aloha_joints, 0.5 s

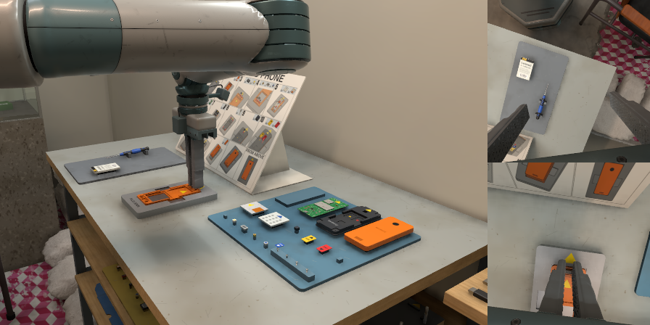R joints 91 47 -105 110 -94 77 -90, 566 -255 33, 0 0 -100, -45 -89 0, 11. L joints 110 34 -97 97 107 -92 62, 612 167 259, 0 0 -100, 0 100 0, 128. Torso joints 710. Base. Camera -183 -811 402, 82 47 -33, 50 -87 0
[1.920, 0.589, -1.699, 1.692, 1.863, -1.604, 1.090, 1.00, 1.594, 0.822, -1.829, 1.921, -1.645, 1.337, -1.564, 0.09, 0.710, 0.000, 0.000, 0.000]

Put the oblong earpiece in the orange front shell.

[1.920, 0.589, -1.699, 1.692, 1.863, -1.604, 1.090, 1.00, 1.593, 0.827, -1.830, 1.925, -1.647, 1.336, -1.564, 0.07, 0.710, 0.000, 0.000, 0.000]
